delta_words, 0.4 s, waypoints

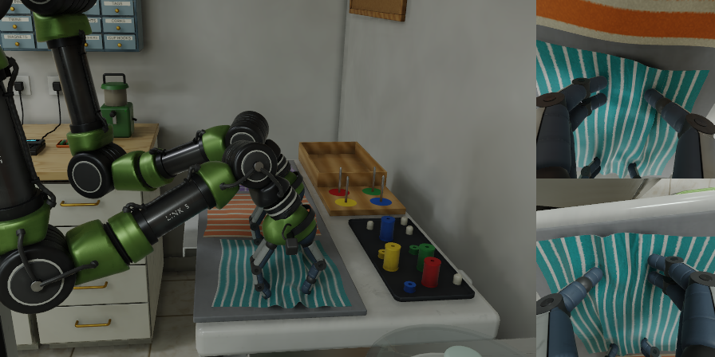R 41 483 796, -2 100 -1, -99 -2 -10, 53, tips 0 -37 145, 12 34 146, -12 34 146. L 31 483 967, -2 100 -1, 99 2 10, 44, tips 0 32 145, 12 -30 146, -12 -30 146. Base. Camera 513, 1 34 94, 100 -2 0

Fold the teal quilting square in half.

R left 1 down 3 tipleft 1 close 2t500503501i500498501m500498501 L left 1 down 3 tipleft 1 open 2t500501500i500500500m500500500 B500500500
